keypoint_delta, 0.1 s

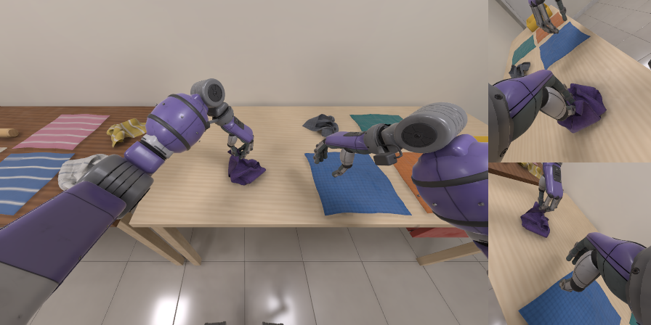R 240 357 308, -1 100 0, -50 -1 86, 44, tips 15 17 124, 21 76 126, 4 76 126, -13 77 122. L -21 403 400, -15 99 0, -99 -15 -1, 0, tips 17 -41 122, 22 -56 125, 4 -56 124, -13 -51 121. Base. Head 0 48. Camera 1290, 0 74 67, 100 0 0

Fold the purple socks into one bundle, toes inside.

R500500500502501496497501504t500501500i500499500m500499500r500499500 L523504500493499500493500500t500490496i499509497m500501499r500500500 B500500500
